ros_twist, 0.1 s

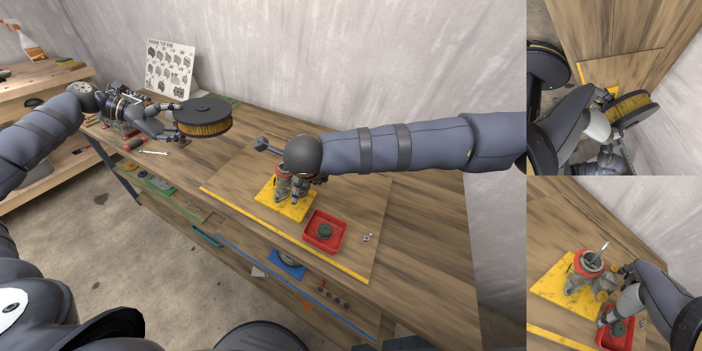R 500 -7 126, 1 0 -100, 95 -32 1, 68, tips 15 -9 124, 13 105 124, 6 43 74, -10 41 66, -21 39 59. L 565 365 256, 33 -93 16, -6 15 99, 42, tips 15 -19 124, 21 -76 125, 4 -76 125, -13 -75 121, -28 -72 109. Base. Camera 129 18 539, 67 17 -72, 24 -97 0

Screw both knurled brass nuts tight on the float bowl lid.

right_twist: {linear: {x: 0.013, y: -0.071, z: 0.007}, angular: {x: 0.00, y: 0.00, z: 0.00}}
right_gripper: {position: 0.064}
right_thumb: {thumb_x: 0.000, thumb_y: 0.000, thumb_z: 0.000}
right_index: {index_x: 0.002, index_y: -0.011, index_z: 0.008}
right_middle: {middle_x: 0.000, middle_y: 0.000, middle_z: 0.000}
right_ring: {ring_x: 0.000, ring_y: 0.000, ring_z: 0.000}
right_little: {little_x: 0.000, little_y: 0.000, little_z: 0.000}
left_twist: {linear: {x: 0.000, y: 0.000, z: 0.000}, angular: {x: 0.00, y: 0.00, z: 0.00}}
left_gripper: {position: 0.027}
left_thumb: {thumb_x: 0.000, thumb_y: 0.000, thumb_z: 0.000}
left_index: {index_x: 0.000, index_y: 0.000, index_z: 0.000}
left_middle: {middle_x: 0.000, middle_y: 0.000, middle_z: 0.000}
left_ring: {ring_x: 0.000, ring_y: 0.000, ring_z: 0.000}
left_little: {little_x: 0.000, little_y: 0.000, little_z: 0.000}
cmd_vel: {linear: {x: 0.000, y: 0.000}, angular: {z: 0.00}}
